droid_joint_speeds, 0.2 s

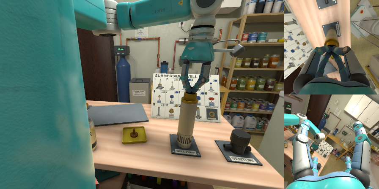R joints 76 13 -2 122 64 -84 125, 370 14 598, 31 95 -7, 91 -32 -25, 126, tips 0 -73 123, 72 0 123, 0 72 123, -72 0 123. L joints 70 71 -60 112 -88 93 -41, 426 300 211, -1 2 -100, -13 -99 -2, 5, tips 0 8 122, 8 0 123, 0 -10 123, -10 0 123. Torso joints 431. Base. Head 60 19. Camera 124 80 308, 48 82 -33, 86 -51 0

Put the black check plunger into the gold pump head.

[0.00, 0.00, 0.00, 0.00, 0.00, 0.00, 0.00, 0.00, 0.000, 0.000, 0.000, 0.000, 0.000, 0.000, 0.000, 0.000, 0.000, 0.000, 0.000, 0.000, -0.02, 0.00, -0.01, 0.00, -0.02, -0.01, -0.01, 1.00, 0.000, 0.028, 0.013, 0.050, 0.005, 0.025, 0.008, -0.053, 0.025, -0.055, 0.005, 0.028, 0.000, 0.000, 0.000, 0.00, 0.00, 0.00]
